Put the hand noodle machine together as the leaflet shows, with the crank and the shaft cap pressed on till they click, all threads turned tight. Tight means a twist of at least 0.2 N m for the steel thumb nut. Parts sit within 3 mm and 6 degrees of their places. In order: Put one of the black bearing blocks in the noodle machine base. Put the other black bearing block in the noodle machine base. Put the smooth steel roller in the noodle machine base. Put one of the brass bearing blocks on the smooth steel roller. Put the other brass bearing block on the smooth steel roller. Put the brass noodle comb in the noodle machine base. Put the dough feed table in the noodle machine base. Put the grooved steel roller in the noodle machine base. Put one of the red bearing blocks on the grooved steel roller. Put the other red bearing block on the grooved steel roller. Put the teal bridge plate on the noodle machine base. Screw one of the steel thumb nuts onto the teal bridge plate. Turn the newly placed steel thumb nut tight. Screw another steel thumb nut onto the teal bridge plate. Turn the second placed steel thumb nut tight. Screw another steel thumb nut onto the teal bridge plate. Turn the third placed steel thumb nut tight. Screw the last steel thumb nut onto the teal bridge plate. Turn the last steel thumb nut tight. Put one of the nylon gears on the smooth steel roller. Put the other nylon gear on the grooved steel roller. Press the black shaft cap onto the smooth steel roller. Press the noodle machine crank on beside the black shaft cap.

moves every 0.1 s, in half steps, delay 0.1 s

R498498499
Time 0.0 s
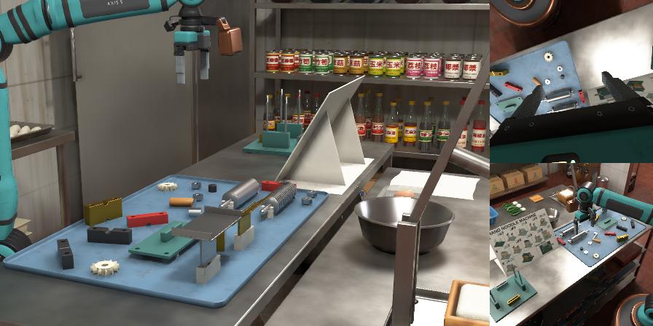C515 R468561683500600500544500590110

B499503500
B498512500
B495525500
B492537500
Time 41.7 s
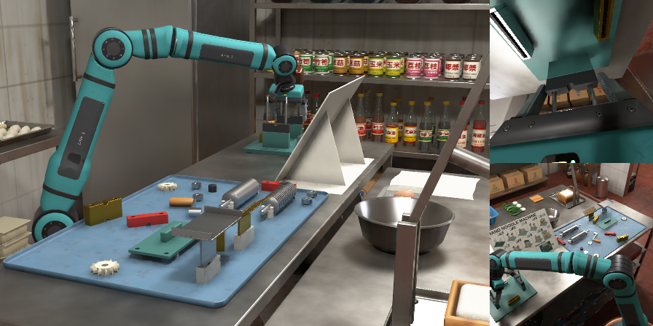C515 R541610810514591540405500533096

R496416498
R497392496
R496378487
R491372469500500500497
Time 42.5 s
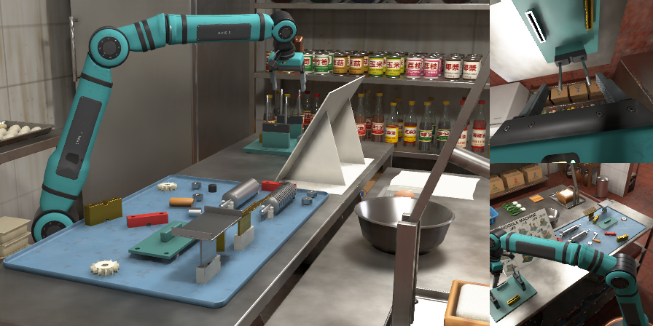C515 R539581802513591539405500533090

R463494341488502505500
R461510336488502505497
R459516335488500505500
R460520333488500505500
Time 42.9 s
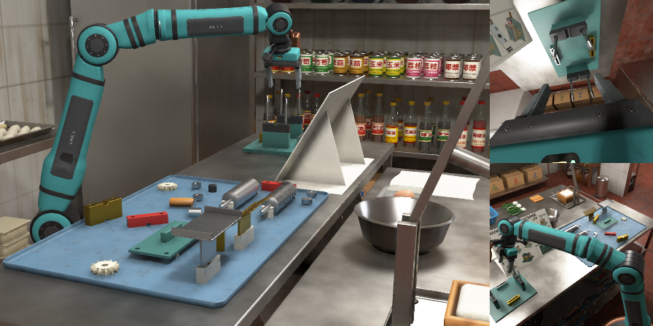C515 R534578778512594534406500533084

R459518332487502504500
R459520332487502504495
R459520332487502504500
R459520332488500505497
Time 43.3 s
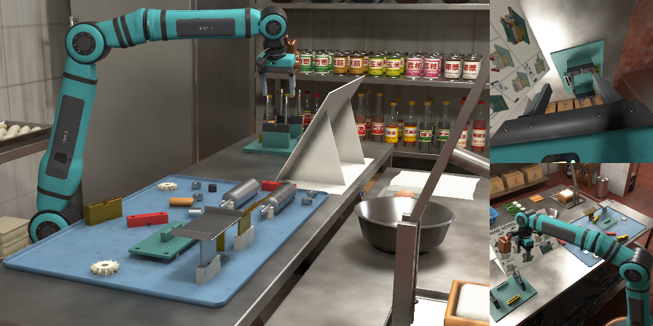C515 R528581751509596528406500534079

R460520333488500505500
R460522333487502504497
R460520333487502504500
R459520332487502504497
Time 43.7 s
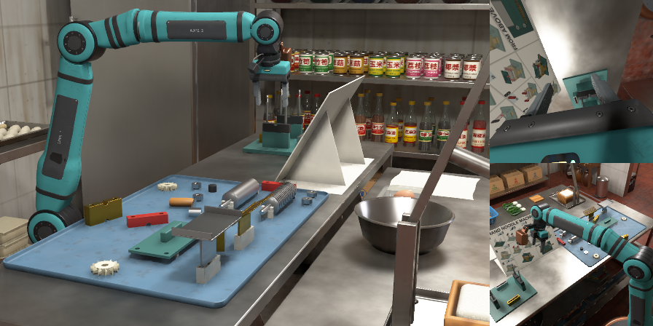C515 R522585724507597522406499534073

R459520332487500504500
R459520332487500504497
R460520333487502504500
R461520331488502505497
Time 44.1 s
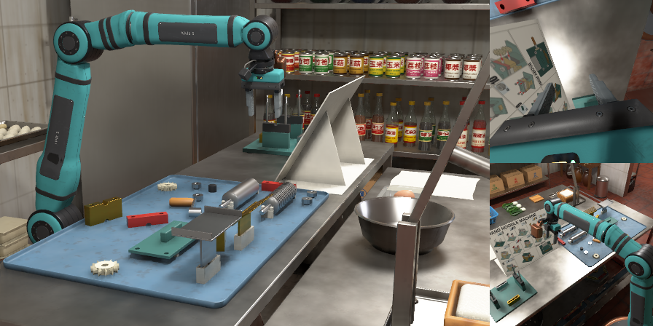C515 R516588698505599515406500535067

R461522331488502505500
R461522331487502504497
R460520333487502504500
R459522335487502504500
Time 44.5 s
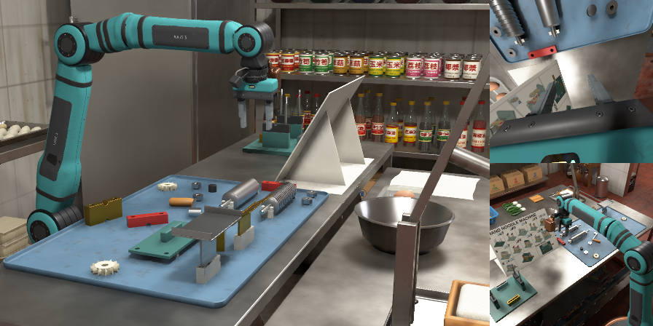C515 R510591670503599510407499536061

R463532341487500504500
R465548354489500503497
R472572384490500502500
R481592418
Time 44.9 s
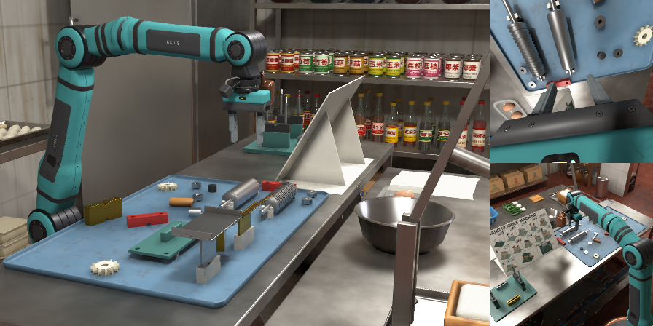C515 R504596645501600503407500537058

R487592455495500502500
R493576478
R497548494
hold
